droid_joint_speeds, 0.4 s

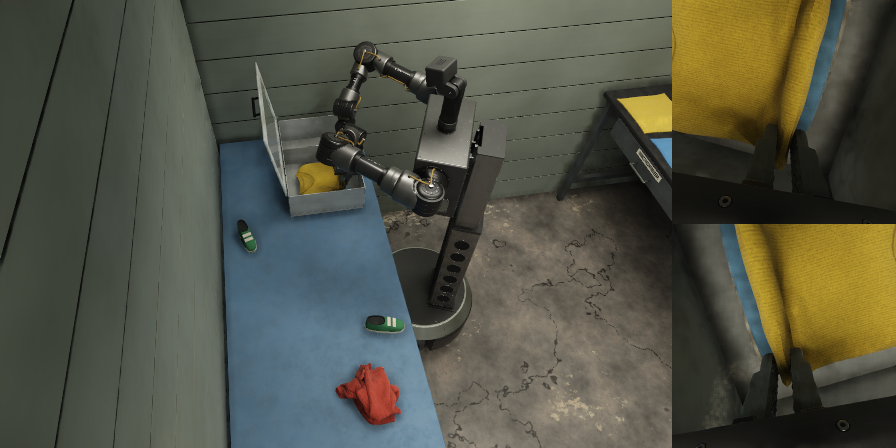R joints 99 26 -125 113 -51 -10 59, 482 -183 97, 11 10 -99, 91 39 14, 14. L joints 95 -15 -116 96 -65 -6 133, 430 -63 98, 15 0 -99, -91 -39 -14, 14. Torso joints 744. Base. Camera 99 1398 1772, 15 -58 -80, -97 -25 0

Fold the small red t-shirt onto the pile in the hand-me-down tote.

[0.00, 0.00, 0.00, 0.00, 0.00, 0.00, 0.00, 0.88, 0.00, 0.00, 0.00, 0.00, 0.00, 0.00, 0.00, 0.87, 0.000, 0.000, 0.000, 0.000]
